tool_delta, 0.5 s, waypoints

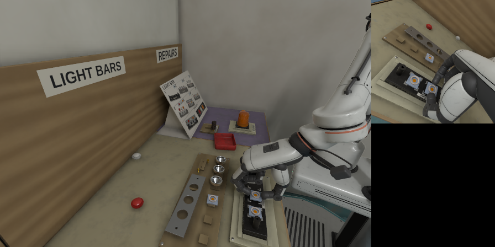R 205 431 372, 0 100 -1, -94 1 35, 13, tips 24 41 155, 25 88 157, 9 64 92, -14 59 82, -31 59 74. Base. Camera 471, 0 45 89, 100 0 0

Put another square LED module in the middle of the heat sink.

R500502507499500500487t500503499i501496499m500500500r500500500l501500500 B500500500
